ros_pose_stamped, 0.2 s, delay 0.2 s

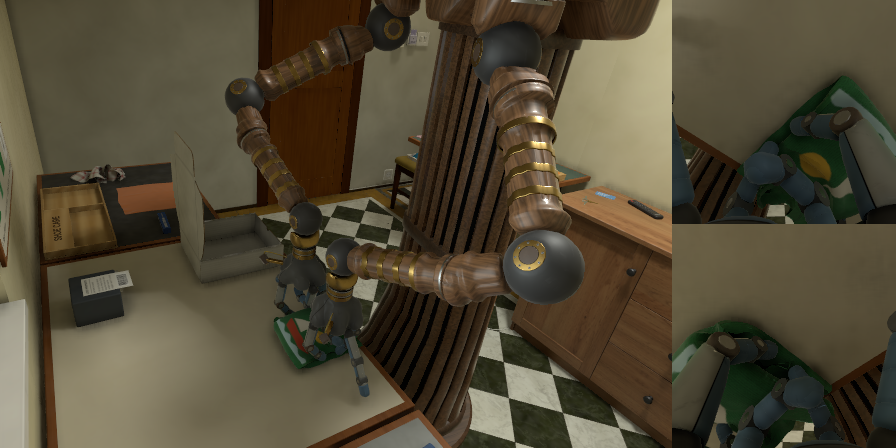R 404 64 778, -1 3 -100, -99 -14 0, 26, tips 0 -24 177, 146 0 157, 0 22 176, 26 0 113. L 383 230 778, 0 -4 -100, 99 14 0, 28, tips 0 24 176, 146 0 157, 0 -24 177, 26 0 113. Base. Camera 759 968 1568, -38 -80 -47, -92 38 9
right_pose: {position: {x: 0.4036, y: 0.0636, z: 0.7777}, orientation: {x: -0.753, y: 0.657, z: 0.012, w: 0.010}}
right_gripper: {position: 0.0262}
right_thumb: {thumb_x: 0.0000, thumb_y: -0.0237, thumb_z: 0.1768}
right_index: {index_x: 0.1463, index_y: 0.0000, index_z: 0.1573}
right_middle: {middle_x: -0.0005, middle_y: 0.0221, middle_z: 0.1761}
right_ring: {ring_x: 0.0258, ring_y: 0.0000, ring_z: 0.1134}
left_pose: {position: {x: 0.3828, y: 0.2297, z: 0.7779}, orientation: {x: 0.657, y: 0.754, z: -0.013, w: 0.012}}
left_gripper: {position: 0.0278}
left_thumb: {thumb_x: 0.0000, thumb_y: 0.0238, thumb_z: 0.1760}
left_index: {index_x: 0.1455, index_y: 0.0000, index_z: 0.1574}
left_middle: {middle_x: 0.0001, middle_y: -0.0236, middle_z: 0.1775}
left_ring: {ring_x: 0.0258, ring_y: 0.0000, ring_z: 0.1135}
base: {forward: 0.0000, left: 0.0000, turn_left: 0.000}

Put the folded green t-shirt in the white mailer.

right_pose: {position: {x: 0.3809, y: 0.0600, z: 0.7750}, orientation: {x: -0.754, y: 0.657, z: 0.012, w: 0.009}}
right_gripper: {position: 0.0321}
right_thumb: {thumb_x: 0.0000, thumb_y: -0.0242, thumb_z: 0.1765}
right_index: {index_x: 0.1455, index_y: 0.0000, index_z: 0.1579}
right_middle: {middle_x: -0.0001, middle_y: 0.0268, middle_z: 0.1796}
right_ring: {ring_x: 0.0254, ring_y: 0.0000, ring_z: 0.1128}
left_pose: {position: {x: 0.3616, y: 0.2262, z: 0.7763}, orientation: {x: 0.657, y: 0.754, z: -0.013, w: 0.012}}
left_gripper: {position: 0.0315}
left_thumb: {thumb_x: 0.0000, thumb_y: 0.0244, thumb_z: 0.1767}
left_index: {index_x: 0.1454, index_y: 0.0000, index_z: 0.1575}
left_middle: {middle_x: 0.0002, middle_y: -0.0268, middle_z: 0.1792}
left_ring: {ring_x: 0.0255, ring_y: 0.0000, ring_z: 0.1129}
base: {forward: -0.0001, left: -0.0001, turn_left: 0.000}
